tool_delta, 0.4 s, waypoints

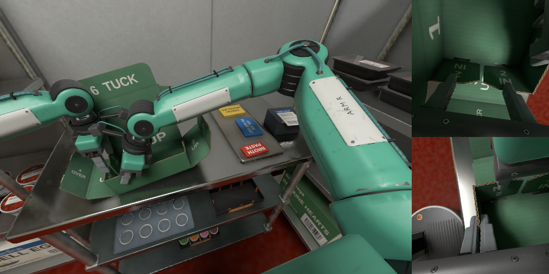R -232 399 287, -44 89 -15, -29 2 96, 3. L -305 385 348, 0 100 0, 27 0 -96, 70. Base. Head -18 40. Camera 468, 0 65 76, 100 0 0

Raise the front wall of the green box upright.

R477518423495494540527 L501502513498500500501 B500500500 E504501
